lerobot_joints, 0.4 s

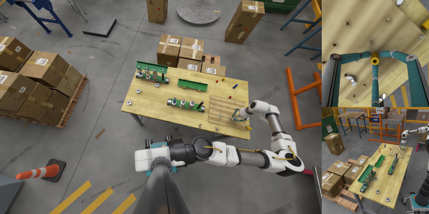R joints 82 111 -102 86 -86 70 -13, 232 -696 34, 0 0 -100, -97 22 0, 24, tips 0 -19 199, 16 9 200, -15 9 200. Torso joints 408. Base. Camera 39 -21 1047, 36 -4 -93, -13 -99 -1
{"j1.pos": 82.1, "j2.pos": 111.2, "j3.pos": -101.7, "j4.pos": 86.3, "j5.pos": -85.7, "j6.pos": 70.2, "j7.pos": -13.0, "grip.pos": 14, "thumb_x.pos": 0.0, "thumb_y.pos": -18.8, "thumb_z.pos": 199.5, "index_x.pos": 15.6, "index_y.pos": 9.0, "index_z.pos": 199.5, "middle_x.pos": -15.5, "middle_y.pos": 9.0, "middle_z.pos": 199.6, "t1.pos": 407.8, "forward.pos": 0.0, "left.pos": 0.0, "turn_left.pos": 0.0}

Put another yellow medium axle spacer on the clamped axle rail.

{"j1.pos": 82.0, "j2.pos": 111.2, "j3.pos": -101.7, "j4.pos": 86.3, "j5.pos": -85.7, "j6.pos": 70.2, "j7.pos": -13.0, "grip.pos": 1, "thumb_x.pos": 0.0, "thumb_y.pos": -12.6, "thumb_z.pos": 199.5, "index_x.pos": 10.5, "index_y.pos": 5.4, "index_z.pos": 199.6, "middle_x.pos": -11.0, "middle_y.pos": 6.4, "middle_z.pos": 199.7, "t1.pos": 407.8, "forward.pos": 0.0, "left.pos": 0.0, "turn_left.pos": 0.0}
